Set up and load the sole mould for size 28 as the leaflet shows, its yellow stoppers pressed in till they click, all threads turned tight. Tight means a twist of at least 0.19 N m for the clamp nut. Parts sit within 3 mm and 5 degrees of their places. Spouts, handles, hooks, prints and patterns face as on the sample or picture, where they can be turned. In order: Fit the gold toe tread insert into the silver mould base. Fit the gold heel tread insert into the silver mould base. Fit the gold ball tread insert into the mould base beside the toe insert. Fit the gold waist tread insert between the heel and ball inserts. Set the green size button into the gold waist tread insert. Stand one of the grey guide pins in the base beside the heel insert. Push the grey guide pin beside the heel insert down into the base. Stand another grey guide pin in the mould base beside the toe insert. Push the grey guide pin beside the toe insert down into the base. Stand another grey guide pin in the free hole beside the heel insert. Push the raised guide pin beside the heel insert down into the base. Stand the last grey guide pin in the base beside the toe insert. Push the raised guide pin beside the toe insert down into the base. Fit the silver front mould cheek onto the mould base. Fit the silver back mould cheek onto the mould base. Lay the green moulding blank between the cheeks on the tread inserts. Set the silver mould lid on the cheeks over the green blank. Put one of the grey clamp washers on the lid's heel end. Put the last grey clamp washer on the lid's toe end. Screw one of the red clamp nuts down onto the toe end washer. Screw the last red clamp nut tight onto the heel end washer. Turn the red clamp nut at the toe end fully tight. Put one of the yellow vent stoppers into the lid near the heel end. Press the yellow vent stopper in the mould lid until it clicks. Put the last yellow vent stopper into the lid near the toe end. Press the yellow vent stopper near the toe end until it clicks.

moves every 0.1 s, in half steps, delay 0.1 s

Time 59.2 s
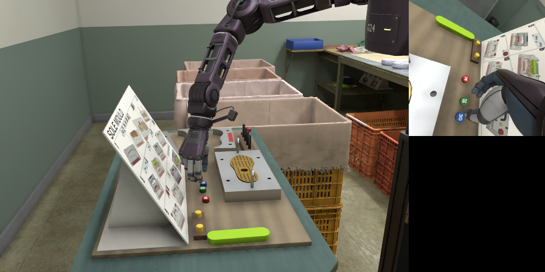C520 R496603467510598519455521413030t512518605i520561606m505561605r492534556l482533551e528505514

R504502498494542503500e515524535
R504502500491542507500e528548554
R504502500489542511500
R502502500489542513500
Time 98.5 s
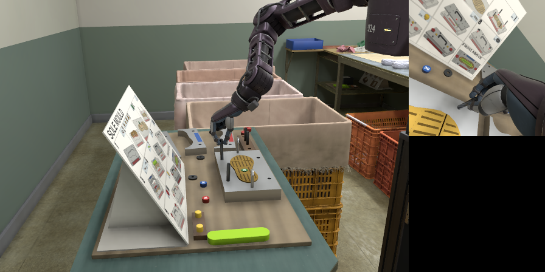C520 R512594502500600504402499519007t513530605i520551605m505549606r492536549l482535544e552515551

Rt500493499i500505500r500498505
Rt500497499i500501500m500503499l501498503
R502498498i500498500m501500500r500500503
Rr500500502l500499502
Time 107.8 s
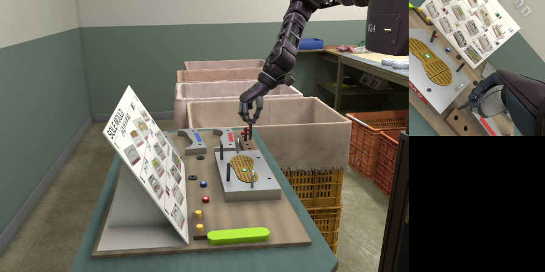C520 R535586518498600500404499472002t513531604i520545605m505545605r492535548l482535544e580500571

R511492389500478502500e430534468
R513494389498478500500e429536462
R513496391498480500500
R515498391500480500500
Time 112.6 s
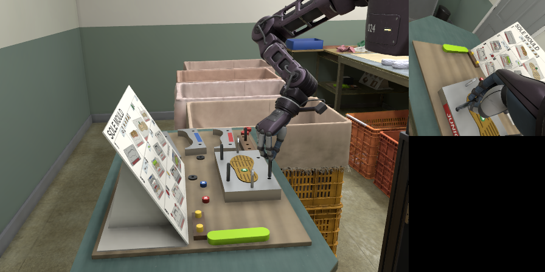C520 R541592469494600500417495444001t512531604i520544605m505546605r492536548l482535544e550523544

R500502500502500502500
R500504500
hold
hold
hold
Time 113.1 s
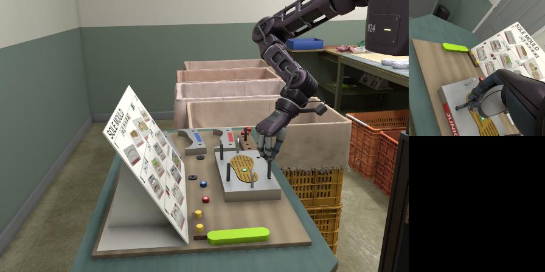C520 R541593470493600501417495444001t512531604i520544605m505546605r492536548l482535544e551524544

R502500496
R502502496500502500500
R502506496
R500508498
R500508498
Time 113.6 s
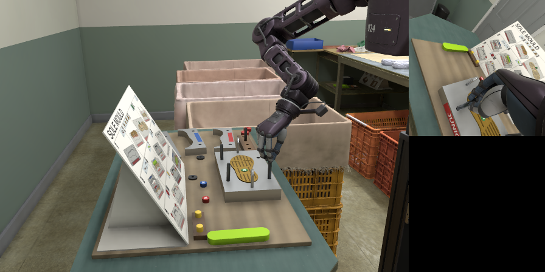C520 R541594469493600501417495445001t512531604i520544605m505546605r492536548l482535544e551525543

R500508498
hold
Rt502506498
hold
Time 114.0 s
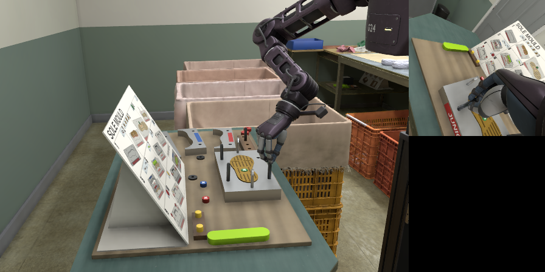C520 R541595469493600500417494445001t512532604i520544605m505545605r492536548l482535544e551525543

hold
R500500498
hold
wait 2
R500500498
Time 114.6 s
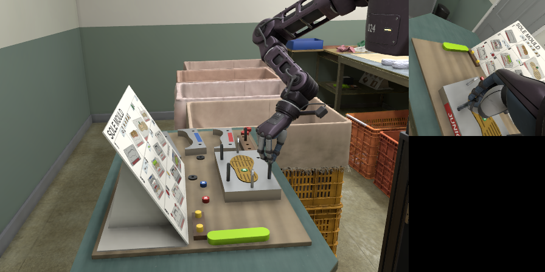C520 R541594469493600501417495445001t513531604i520544605m505546605r492536548l482535544e551525543

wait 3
Rt501504499i500498500
Rt500501500i500499500m500499500
Rt500499500i500501500m500501500
Rt500497500i500504500m500504500
Rt500495500i500507500m500507500
Rt500492500i500510500m500509500r500500502l501498502
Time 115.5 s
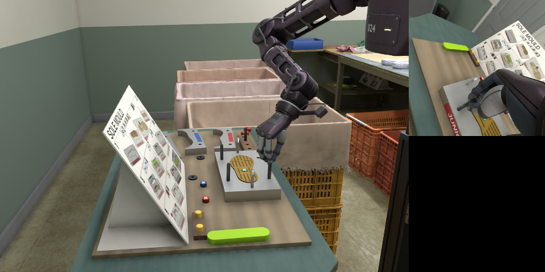C520 R541594469493600501417495445007t513529604i520548606m505549605r492536548l482535544e551525543

Rt500496500r500500503l500499502
Ri500504500m500503500r500500503l500499505
Rr500500503l500499504
hold
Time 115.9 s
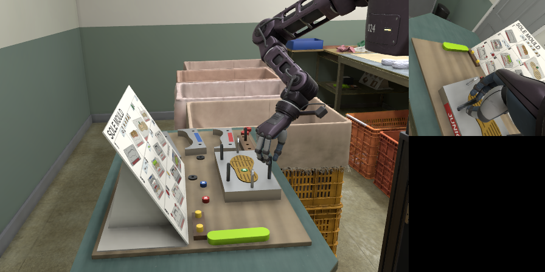C520 R541594469493600501417495445018t513524604i520555605m505555605r492535552l482533548e551525543

R502498494500500498500l501499502
R512498481499500492500r500500501
R521496470499500488500r500500501l500500501
R524500472499500490500
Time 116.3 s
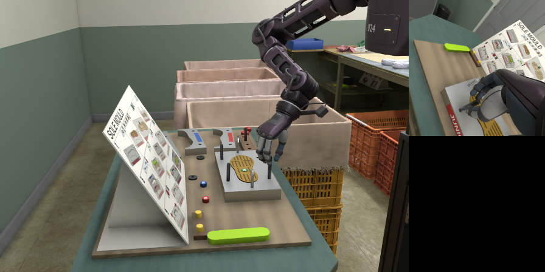C520 R543594466497600500417498445018t513524604i520555605m505555605r492535553l482532550e550526541

R525506486r500499501
R524512502500500498500
R521512512
R515512511r500499501
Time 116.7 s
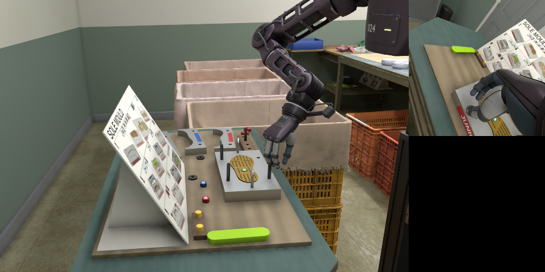C520 R547596466500600500417500445018t513524604i520555605m505555605r492534554l482532550e551528540

R508514505
R504514500
R500514498
R500514498
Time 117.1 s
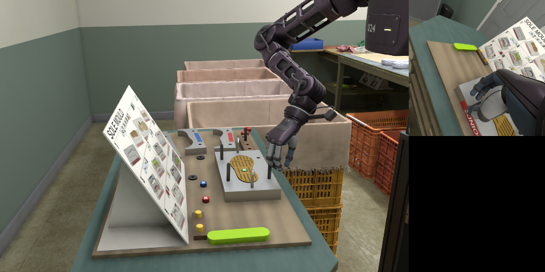C520 R548598466500600500417500445018t513524604i520555605m505555605r492534555l482532550e552529541

R502518500
R502520500e498504496
R502524502
R500524500
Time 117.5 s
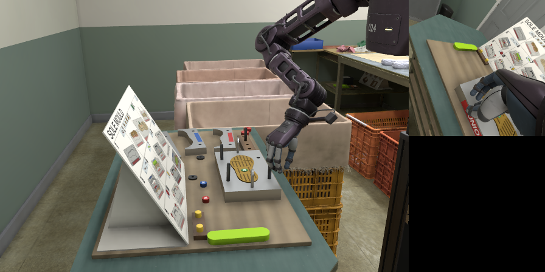C520 R548600466498600500417499445018t513524604i520555605m505555605r492534555l482532550e552530540

R502526502
R502526500
R502524502
Rr499500501
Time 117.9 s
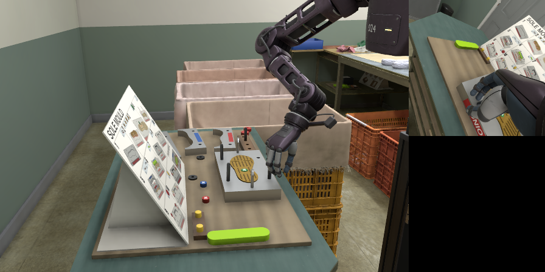C520 R548602466498600500417498445018t513524604i520555605m505555605r492533555l482532550e552531540

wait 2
R502516500r500501501
Rt500498500i500501500m500501500
R502502500500500496500
R502478498500500498500
